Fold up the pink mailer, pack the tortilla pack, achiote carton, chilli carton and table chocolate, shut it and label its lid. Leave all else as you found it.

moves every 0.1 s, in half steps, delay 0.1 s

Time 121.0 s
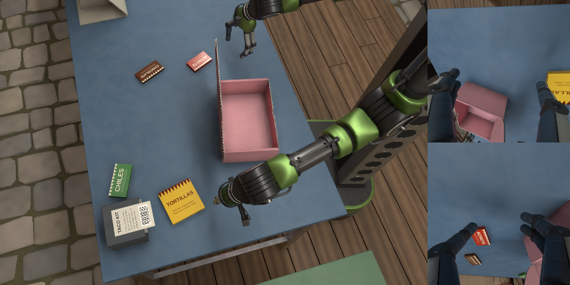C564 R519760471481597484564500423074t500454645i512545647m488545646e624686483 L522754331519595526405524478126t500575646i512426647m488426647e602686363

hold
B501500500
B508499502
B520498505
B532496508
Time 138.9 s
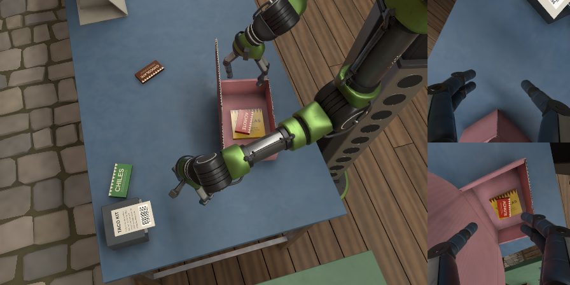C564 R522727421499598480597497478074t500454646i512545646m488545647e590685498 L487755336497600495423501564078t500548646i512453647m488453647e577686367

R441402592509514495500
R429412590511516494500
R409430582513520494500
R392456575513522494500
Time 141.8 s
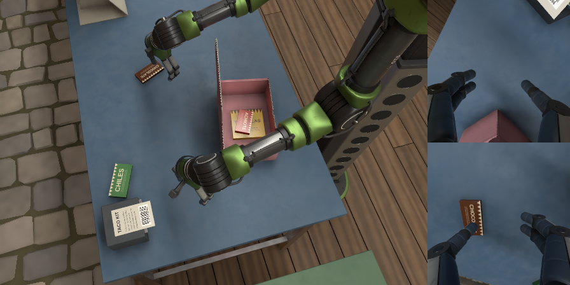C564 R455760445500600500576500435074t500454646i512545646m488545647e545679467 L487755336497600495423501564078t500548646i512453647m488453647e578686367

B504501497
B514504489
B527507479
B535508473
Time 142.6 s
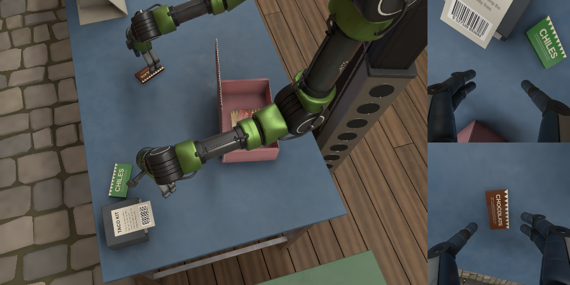C564 R437762454501600500569499428074t500454646i512545646m488545647e530679467 L458757342498600495430502571078t500548646i512453647m488453647e553686365

hold
hold
hold
hold
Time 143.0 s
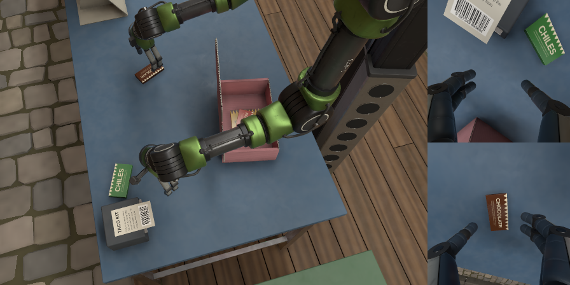C564 R442760454500600500569500428074t500454646i512545646m488545647e531679467 L462754342496600495429501571078t500548646i512453647m488453647e554686365

hold
hold
R506496501
hold
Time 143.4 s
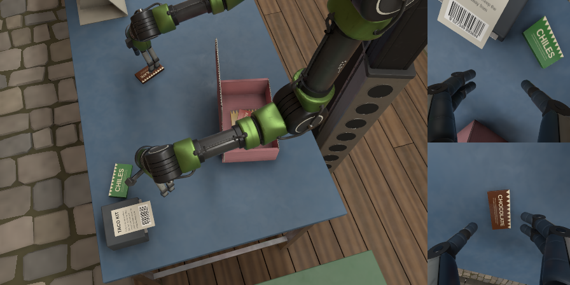C564 R439761454500600500569500428074t500454646i512545646m488545647e530679467 L459756342497600495430501571078t500548646i512453647m488453647e554686365

hold
hold
hold
L494500501500498500500
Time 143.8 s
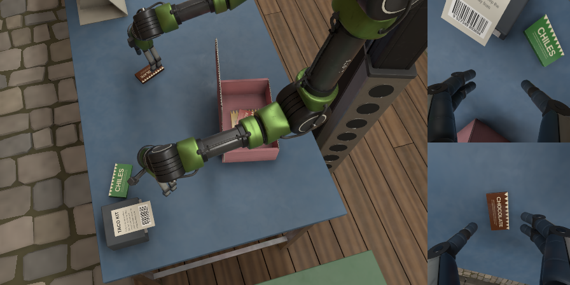C564 R440760454500600500569500428074t500454646i512545646m488545647e531679467 L460755342497600495429501571078t500548646i512453647m488453647e554686365

L475496506502484500500
R504498499 L451492509504468499500
L433494510506456497500
L422498508506450497500
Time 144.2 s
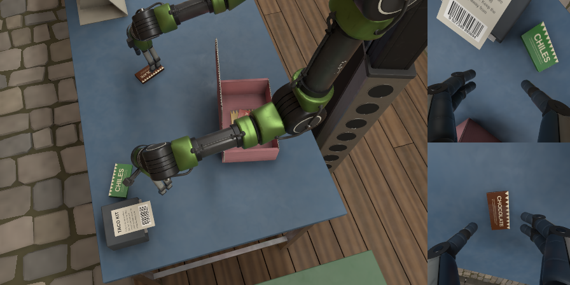C564 R440760454500600500569500428074t500454646i512545646m488545647e531679467 L454755343498600497421501561078t500548646i512453647m488453647e550686364

L418506506504448499500
L418512506504448499500
L418516508502448502500
L421518514502448502500
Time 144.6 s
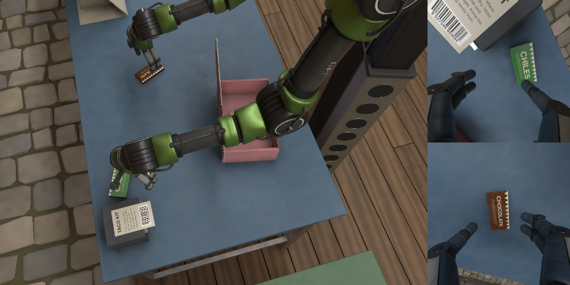C564 R440760454500600500569500428074t500454646i512545646m488545647e531679467 L441757344501600499407501536078t500548646i512453647m488453647e539683362

L422518522502448502500
L427516527502452502500
R502498502 L447510522500464502500
L470504515
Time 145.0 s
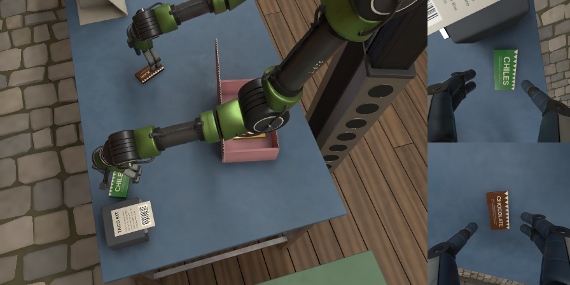C564 R440760454500600500569500428074t500454646i512545646m488545647e531679467 L429760347501600500401501510078t500548646i512453647m488453647e528680361

hold
hold
hold
hold
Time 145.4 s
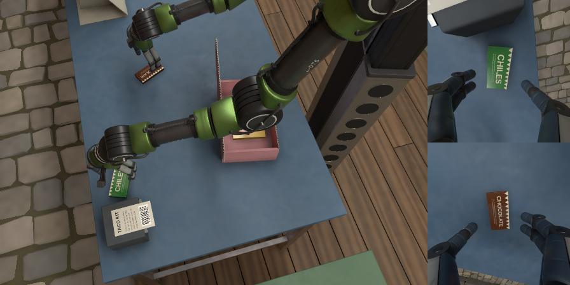C564 R440760454500600500569500428074t500454646i512545646m488545647e531679467 L428760348500600500400500506078t500548646i512453647m488453647e527679362

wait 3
R502498502
hold
hold
R502522500 L506522499
R500546500 L510544499
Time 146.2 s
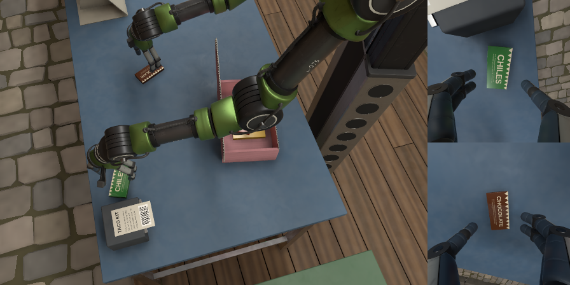C564 R440761454500600500569500428074t500454646i512545646m488545647e531679467 L428761348500600500400500506078t500548646i512453647m488453647e527679362

R498560498 L510558499
R500562500 L506560499
R500558500 L504558499
R502554502 L504552501
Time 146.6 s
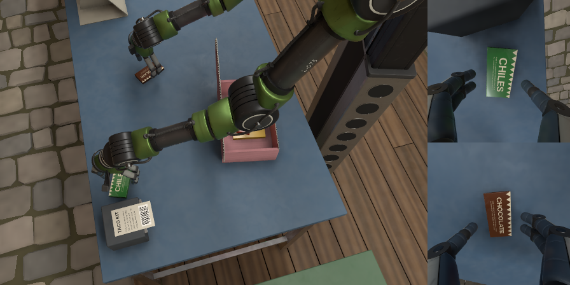C564 R439771454500600500569500428074t500454646i512545646m488545647e525677465 L428771348500600500400500506078t500548646i512453647m488453647e523678361

R502536502 L504534501
R504520501 L504518501
hold
hold
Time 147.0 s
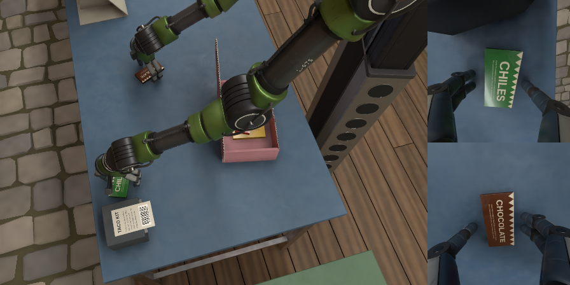C564 R439776454500600500569500428074t500454646i512545646m488545647e522675464 L429775348500600500400500506078t500548646i512453647m488453647e520676360

hold
hold
Rt500508500i500491500m500492500 Lt500492500i500508500m500508500
Rt500512500i500488500m500488500 Lt500489500i500512500m500512500
Rt500512500i500488500m500488500 Lt500489500i500512500m500512500
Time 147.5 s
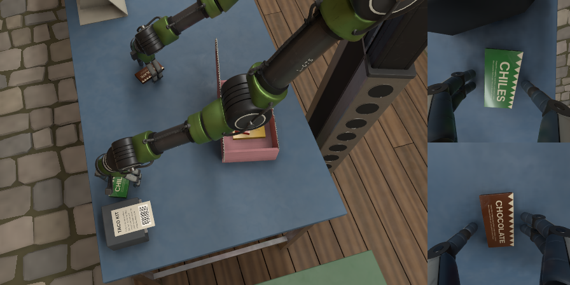C564 R439776454500600500569500428067t500458646i512541646m488542647e522675464 L429775348500600500400500506071t500544646i512456647m488456647e520676360

Rt500512500i500488500m500488500 Lt500488500i500512500m500512500
Rt500502500i500499500m500498500 Lt500498500i500502500m500502500
Rt500506498i500496499m500495499 Lt500493498i500505499m500505499
Rt500512497i500491498m500492498 Lt500487497i500509498m500509498
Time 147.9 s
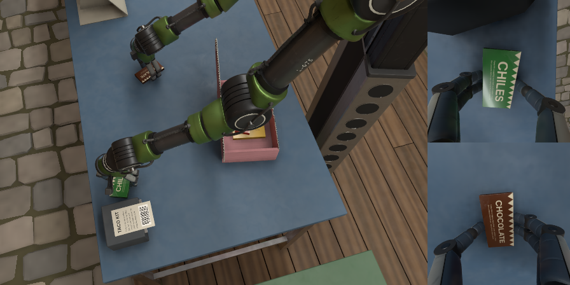C564 R439776454500600500569500428048t500467646i512533647m488532647e522675464 L429775347500600500400500506053t500536646i512466647m488466647e520676360

Rt500515496i500488498m500489498 Lt500484496i500512498m500512498
R502490502m500489498 L502490502i500512498
R502478500500502500500t500515496i500487497m500487497 L500478502t500485497i500514498m500513498
R502450500 L501452504
